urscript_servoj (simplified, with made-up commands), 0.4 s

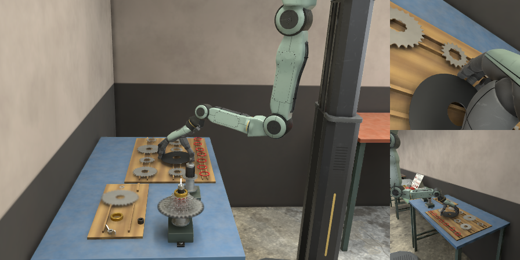R joints 25 -2 99 12 -61 -20, 537 -149 30, 1 0 -100, 99 -13 1, 115, tips 21 -24 140, 27 134 145, 5 135 145, -17 129 145. Torso joints 752. Base. Camera 297 1452 678, 9 -95 -30, -99 -10 2
servoj([0.4352, -0.0410, 1.7239, 0.2175, -1.0638, -0.3518])
rq_move(0)
set_thumb([0.021, -0.024, 0.140])
set_index([0.027, 0.134, 0.145])
set_middle([0.005, 0.135, 0.145])
set_ring([-0.017, 0.129, 0.145])
set_torso([0.752])
set_base([0.000, 0.000, 0.0000])

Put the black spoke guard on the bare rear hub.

servoj([0.4009, -0.0617, 1.8773, 0.1931, -1.1893, -0.3023])
set_thumb([0.018, -0.023, 0.140])
set_index([0.027, 0.128, 0.147])
set_middle([0.005, 0.134, 0.145])
set_ring([-0.016, 0.127, 0.145])
